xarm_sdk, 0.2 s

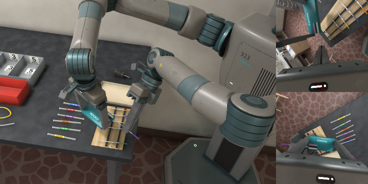R 587 -325 123, -14 -1 -99, 5 -100 0, 109. L 534 -207 124, 53 3 -85, -85 -5 -53, 3. Camera 949 204 844, -54 -49 -68, -72 69 7
right.set_servo_cartesian([586.8, -325.1, 122.8, 179.9, 7.9, 2.9])
right.set_gripper_position(722)
left.set_servo_cartesian([533.8, -207.1, 124.5, -148.2, -0.2, -86.7])
left.set_gripper_position(20)

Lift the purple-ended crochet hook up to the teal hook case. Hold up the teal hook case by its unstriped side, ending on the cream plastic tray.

right.set_servo_cartesian([586.9, -324.7, 122.9, 179.9, 7.9, 2.9])
right.set_gripper_position(656)
left.set_servo_cartesian([533.5, -208.9, 124.6, -148.2, -0.2, -86.8])
left.set_gripper_position(0)
